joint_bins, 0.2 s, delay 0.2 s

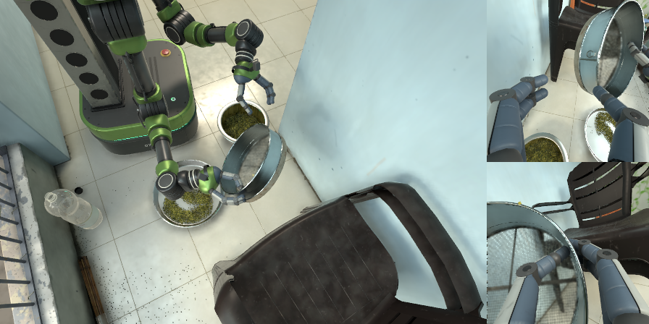R joints 85 -2 104 103 -82 16, 323 -678 456, 75 -65 13, -61 -76 -24, 0, tips 0 -5 144, 12 5 146, -12 12 147. L joints -47 32 87 61 -82 59, 453 -388 483, 28 -82 -50, -93 -36 6, 69, tips 0 48 145, 12 -38 147, -12 -38 146. Torso joints 10. Camera 230 -930 1290, 13 39 -91, 97 -23 4

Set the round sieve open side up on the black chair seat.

121 154 124 95 135 172 0 128 128 128 128 128 128 128 128 128 139 113 132 128 115 98 121 128 127 128 128 128 128 128 128 128 128
